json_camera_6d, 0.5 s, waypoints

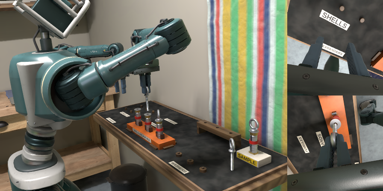R 10 -21 1153, 8 96 26, -88 19 -44, 8. L -117 -25 1469, 9 96 25, 68 13 -72, 42. Base. Camera 484, -8 -96 -25
{"right": {"position": [0.010, -0.021, 1.153], "rotation": [0.472, 0.190, -0.861, -0.878, 0.188, -0.440], "gripper": 0.008}, "left": {"position": [-0.117, -0.025, 1.469], "rotation": [0.728, -0.235, 0.644, 0.680, 0.129, -0.722], "gripper": 0.042}, "base": [0.000, 0.000, 0.000]}

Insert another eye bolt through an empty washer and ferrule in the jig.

{"right": {"position": [0.007, -0.015, 1.156], "rotation": [0.469, 0.197, -0.861, -0.880, 0.189, -0.436], "gripper": 0.007}, "left": {"position": [-0.117, -0.026, 1.469], "rotation": [0.722, -0.237, 0.650, 0.686, 0.127, -0.716], "gripper": 0.042}, "base": [0.000, 0.000, 0.000]}
